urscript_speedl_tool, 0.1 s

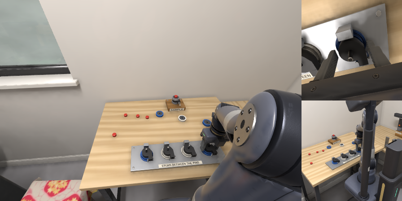R 280 542 326, 0 100 -1, 100 0 10, 60. Base. Camera 584, 0 62 79, 100 0 0

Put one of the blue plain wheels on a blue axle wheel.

speedl(in_tool([0.005, 0.005, -0.088, 0.00, 0.00, 0.00]), a=5)
rq_move(117)
set_base([0.000, 0.000, 0.00])
